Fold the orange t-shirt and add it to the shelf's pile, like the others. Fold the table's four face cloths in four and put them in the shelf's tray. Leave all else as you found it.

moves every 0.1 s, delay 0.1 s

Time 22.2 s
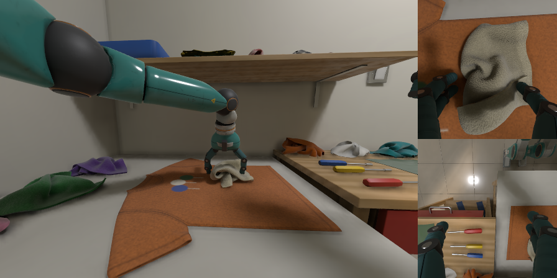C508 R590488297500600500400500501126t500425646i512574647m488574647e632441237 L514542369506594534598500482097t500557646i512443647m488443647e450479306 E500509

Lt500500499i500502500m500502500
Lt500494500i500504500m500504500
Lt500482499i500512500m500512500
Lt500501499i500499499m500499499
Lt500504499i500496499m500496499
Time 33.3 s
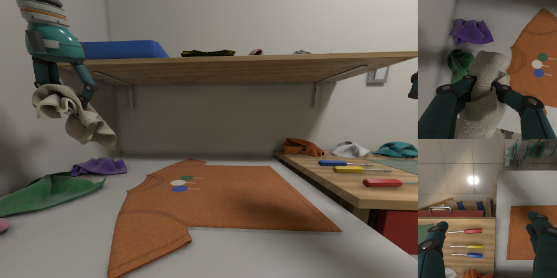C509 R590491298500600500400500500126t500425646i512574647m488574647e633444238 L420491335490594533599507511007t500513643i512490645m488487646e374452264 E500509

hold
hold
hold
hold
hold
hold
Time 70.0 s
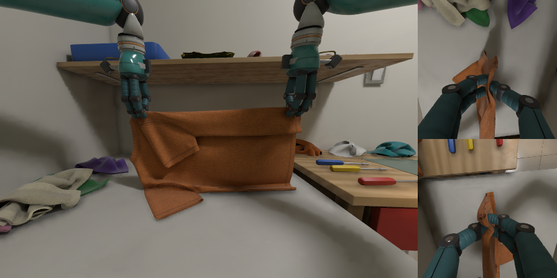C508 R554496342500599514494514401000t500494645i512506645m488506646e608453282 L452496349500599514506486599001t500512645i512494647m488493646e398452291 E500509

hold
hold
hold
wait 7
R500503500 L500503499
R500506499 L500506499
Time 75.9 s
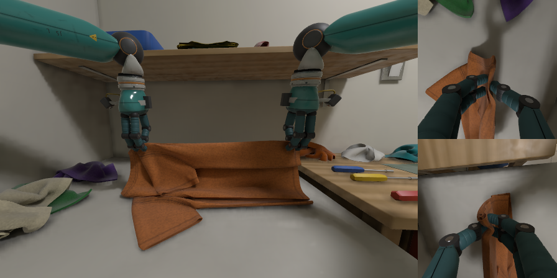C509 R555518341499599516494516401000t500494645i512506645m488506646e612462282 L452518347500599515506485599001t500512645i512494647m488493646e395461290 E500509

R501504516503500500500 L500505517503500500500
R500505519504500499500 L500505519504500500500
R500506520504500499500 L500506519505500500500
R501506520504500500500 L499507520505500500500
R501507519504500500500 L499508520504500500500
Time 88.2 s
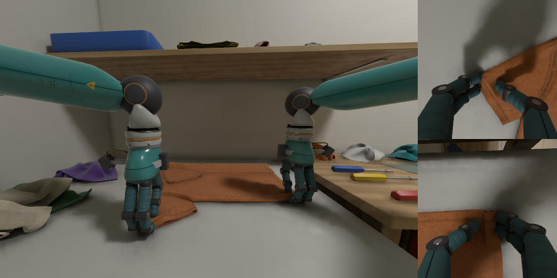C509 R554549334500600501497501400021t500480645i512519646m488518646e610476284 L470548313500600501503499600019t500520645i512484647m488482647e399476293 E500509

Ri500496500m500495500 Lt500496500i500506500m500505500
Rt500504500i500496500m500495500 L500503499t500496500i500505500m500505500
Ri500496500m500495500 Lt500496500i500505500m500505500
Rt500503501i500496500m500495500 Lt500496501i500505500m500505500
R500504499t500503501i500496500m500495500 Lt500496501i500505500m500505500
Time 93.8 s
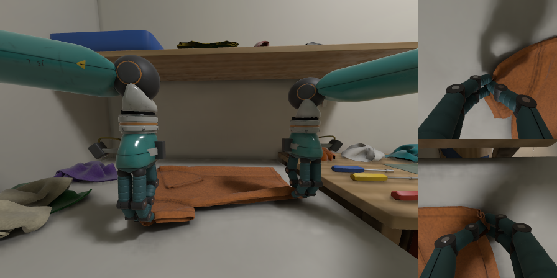C509 R554545326500600494497494400000t500490644i512502645m488502646e612474282 L470542306500600495503505600000t500508645i512499647m488498646e398473292 E500509

R500499482496500500500 L500499482496500500500
R499499482495500500500 L500499483496500500500
R499499482495500500500 L500499483496500500500
R500499482496500500500 L500499483496500500500
R500499481496500500500e504496496 L500499482495500500500
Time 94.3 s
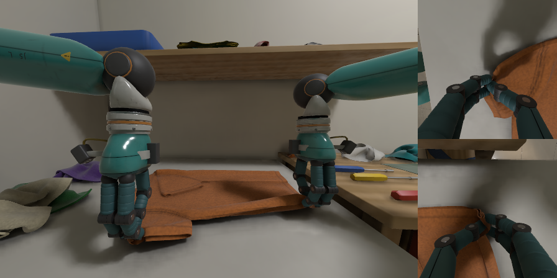C509 R554544316500599486497486401000t500490644i512502645m488502646e615473280 L470541296500599487503513599000t500508645i512499647m488498646e397474291 E500509

R500499481496500500500e504495496 L500499482495499500500
R500498482496500500500 L500499483496500500500
R500499482496500500500 L500499483496500500500
R499499482496500500500 L500499483496500500500
R499499483496500500500 L500499483496500500500e497499499
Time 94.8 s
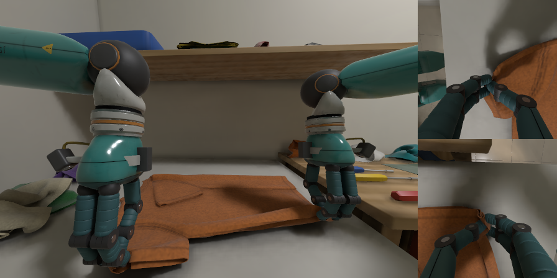C509 R554543305500598479497479402000t500490644i512502645m488502646e617472278 L470541286500598480502520598000t500508645i512499647m488498646e396475291 E500509

R500499484496500500500 L500499485496500500500e499498500
R500499487497500500500 L500499488497500500500
R500499490497500501500 L500500491498500500500
R500499495 L500500494
hold
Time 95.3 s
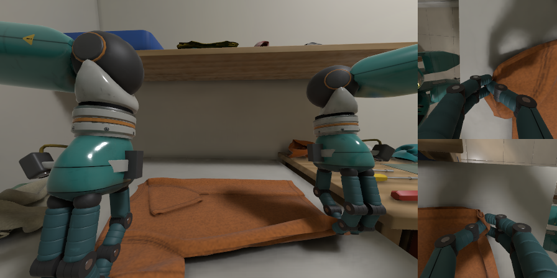C509 R554542298500596474497474404000t500490644i512502645m488502646e618472276 L470540279500597474503526597000t500508645i512499647m488498646e396475291 E500509

hold
hold
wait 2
R500500501 L500496503
R500499502 L500492505
R500498502499500500500 L500488508
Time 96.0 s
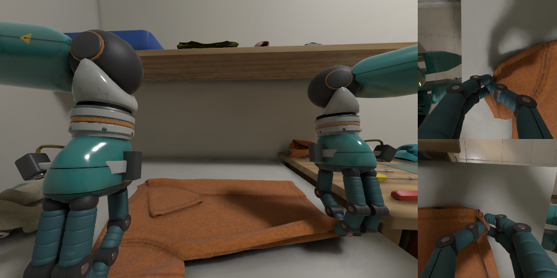C509 R554542298500596473498473404000t500490644i512502645m488502646e618472276 L470539280500597474502526597000t500508645i512499647m488498646e396474291 E500509

R499498503 L500486510
R499498504499500500500 L500485512
R500497504498500499500 L501484514
R500497504 L501485514
R500498504498500500500 L500486515
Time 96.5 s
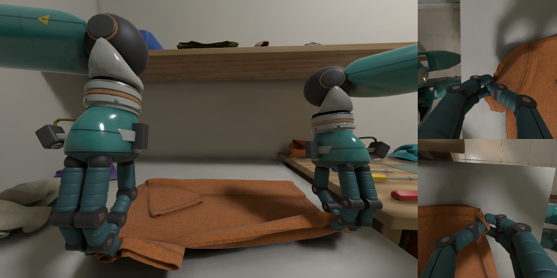C509 R554541300501596471497471404000t500490644i512502645m488502646e617472278 L470531286500597474502526597000t500508645i512499647m488498646e396469291 E500509

R500498504 L500488516
R500499505498500500500 L500490516
R500499505498500500500 L500492516
R500499505498500500500 L500493516
R500499505498500500500 L500493517
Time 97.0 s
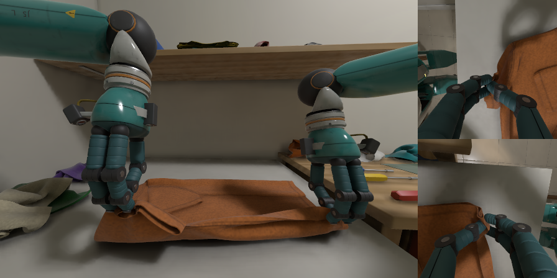C509 R554540303500595468497468405000t500490644i512502645m488502646e615473280 L470525295500597474502526597000t500508645i512499647m488498646e398467292 E500509

R500499505497500500500 L501494519499500499500
R501499505497500500500 L501495520
R500499505497500500500 L500495521
R500499505497500500500 L500496520
R500499506498500500500 L500497520
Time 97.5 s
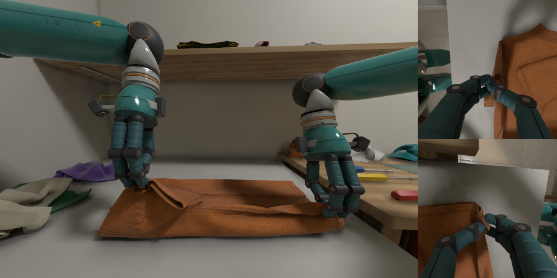C509 R554540305500593462498462407000t500490644i512502645m488502646e613474282 L470522305501596473503527596000t500508645i512499647m488498646e401466294 E500509

R500500506498500500500 L501499520500500500500e510496505
R500500505497500500500 L501500520499500500500
R501501505497500500500 L500502520
R500501505497500500500 L499505519
R499501505497500500500 L500507519499500501500
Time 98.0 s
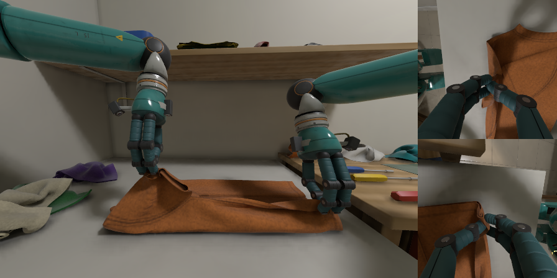C509 R554540308500591458498458409000t500490644i512502645m488502646e610475284 L470522316501596472503528596000t500508645i512499647m488498646e406467296 E500509

R500501505497500500500 L500508519
R501502505497500500500 L501509519
R500502504497500500500 L500510518500500500500
R500502504497500500500 L500511517499500500500
R500502504497500500500 L500511517
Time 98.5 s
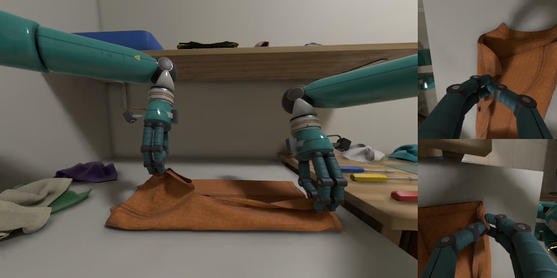C509 R554541311500588452497452412000t500490644i512502645m488502646e607477286 L471527326500595470502530595000t500508645i512499647m488498646e412470299 E500509

R500502504497500500500 L501512516499500500500
R500502504497500500500 L501513515
R500503504497500500500 L500514514499500500500
R500503504498500500500 L500514513
R500503503498500500500 L501514512499500500500
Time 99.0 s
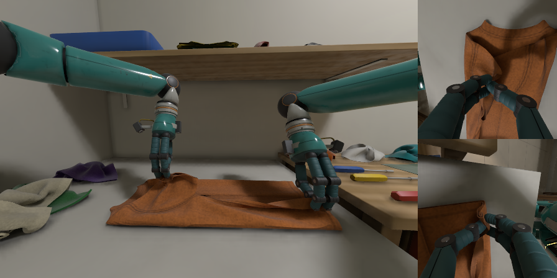C509 R554542313500585447498447415000t500490644i512502645m488502646e603479289 L471534335500594467503533594000t500507645i512499647m488498646e419474301 E500509

R500503502498500500500 L500514511
R500502502498500500500 L500512509
R500501502 L500508506500500500500
R499501501499500500500 L500504503
hold
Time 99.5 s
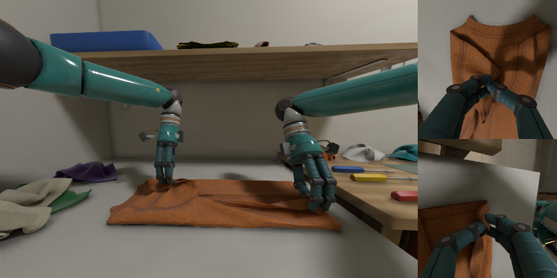C509 R554543314500583445498445417000t500490644i512502645m488502646e601480290 L471540340500594466502534594000t500507645i512499647m488498646e424477302 E500509

R500500500
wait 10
Rt500522487i500484490m500483489 Lt500476484i500517488m500517489
Rt500502497i500504498m500504497 Lt500498496i500495497m500496497
Rt500485501i500522501m500522500 Lt500517500i500478500m500478500
Rt500480502i500525501m500526501 Lt500523502i500475501m500475501
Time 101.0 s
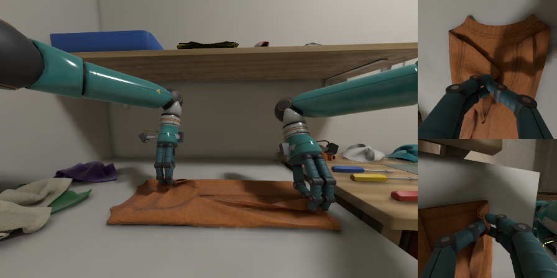C509 R554543314500583444498444417000t500490643i512505645m488505645e601480290 L471540340500594466503534594000t500507643i512497645m488495645e424477302 E500509

Rt500478503i500524502m500525502 Lt500524502i500474501m500476501
Rt500490501i500512500m500512500 Lt500511501i500487501m500488501
Ri500504500m500504500 Li500495500m500496500
Rt500501500 Lt500499500
Ri500499500m500499500 Lm500501500
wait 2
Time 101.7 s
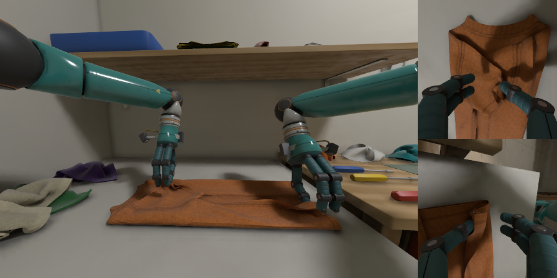C509 R554543314500583444498444417040t500471645i512528646m488528646e601480290 L471540340500594466503534594040t500529645i512472647m488472646e424477302 E500509

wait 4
R500497503502500500500 L500497501501500500500
R500493507504500500500 L500493503503500500500
R500489512506501500500e501489501 L500488504505500500500
R500487514507501500500e501487501 L500485504506500500500
R500485515508500500500 L500484503507500500500
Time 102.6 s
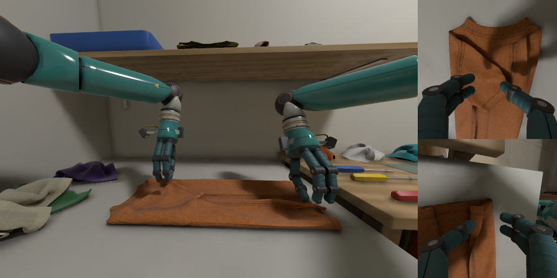C509 R554539319500587451497451413040t500471645i512528646m488528646e602476290 L471536341500596472503528596040t500529645i512472647m488472646e422474302 E500509

R501485514509500500500 L500484502507500500500
R501486512509500500500 L499485499506500500500
R501487511509500500500 L499485496505500500500
R502487510509500500500 L499486493504500500500
R504487510509500500500 L498487491504500500500
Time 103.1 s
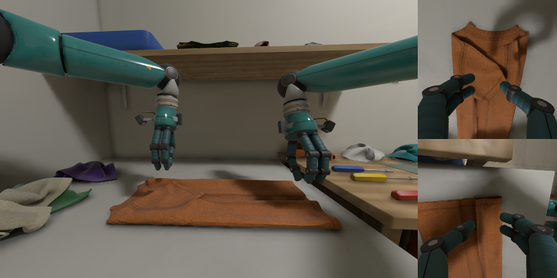C509 R554531326500594467497467406040t500471645i512528646m488528646e604470289 L471527340500599483503517599040t500529645i512472647m488472646e415468300 E500509

R505488510509500500500 L498487487504500500500
R506489508509500500500 L497487484504500500500
R507488508509500500500 L496488481504500500500
R508488507509500500500 L496489478504500500500
R509490506509500500500 L496489475503500500500
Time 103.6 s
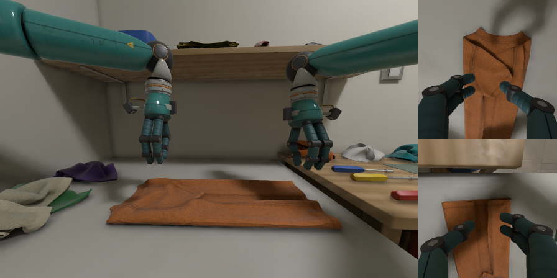C509 R558525331500599484497484401040t500471645i512528646m488528646e609466285 L469520331500600492503508600040t500529645i512472647m488472646e406464296 E500509

R509491505509500500500 L495489472503500499500
R509491504508500500500 L495491471504500500500
R509492502507500500500 L495493472503500500500
R508495501506500500500 L496494477502500500500e488490491
R506497501504500500500 L497496483501500500500e491492493
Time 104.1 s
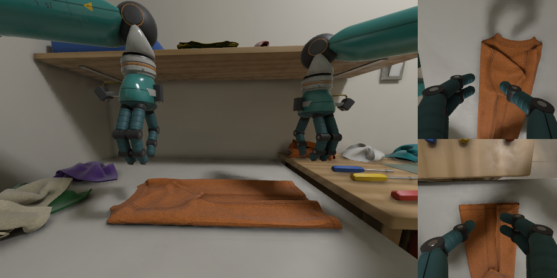C509 R563520333499600498497498400040t500471645i512528646m488528646e615463279 L466516317500600499503501600040t500529645i512472647m488472646e396459290 E500509

R503498500502500500500 L499498491
L499500497500500500500
hold
hold
R500500501500503500500 L502500500500501500500
